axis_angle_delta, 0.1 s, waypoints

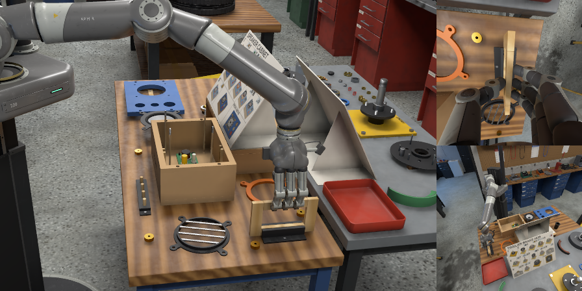R 702 378 913, 10 -9 -99, 73 -66 14, 10, tips 0 -19 176, 30 14 178, 0 14 178, -30 14 179. Base. Camera 1244 -690 1694, -51 72 -47, 80 60 5

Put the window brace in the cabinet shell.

position: 0.0 0.0 0.1; gripper: 0.0; thumb: 0.0 0.3 -0.1; index: 0.0 -0.4 0.0; middle: 0.0 -0.4 0.0; ring: 0.0 -0.3 0.0
base: 0.0 0.0 0.0
